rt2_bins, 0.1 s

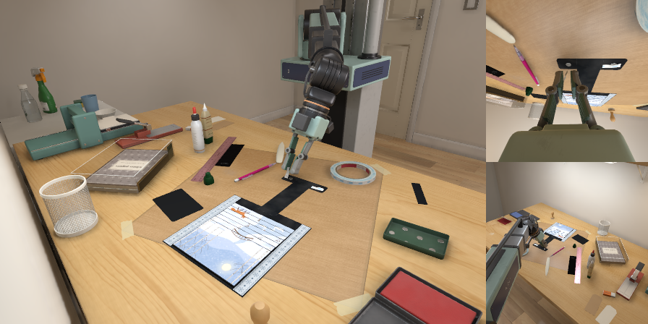R 644 378 36, 44 -8 -89, -7 99 -13, 13. Camera 1151 822 382, -56 -70 -44, -76 64 -5

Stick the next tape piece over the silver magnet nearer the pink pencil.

0 128 128 128 128 128 128 255
